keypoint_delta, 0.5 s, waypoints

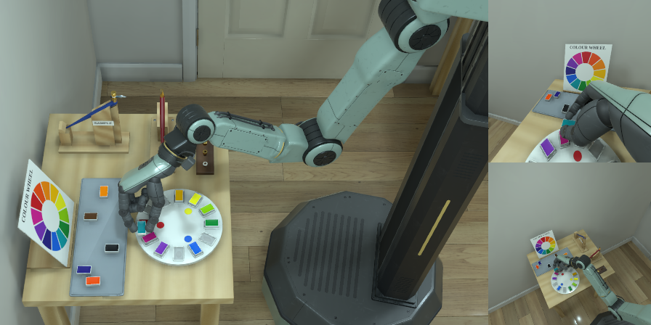R -150 1399 815, 3 81 -59, -100 3 -2, 5, tips 20 39 149, 21 73 150, 8 53 83, -13 49 74. Camera 1460, 5 81 58, 100 -6 0

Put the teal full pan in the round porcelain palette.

R546500478576500549593502528t502504499i500497499m500500500r500500500
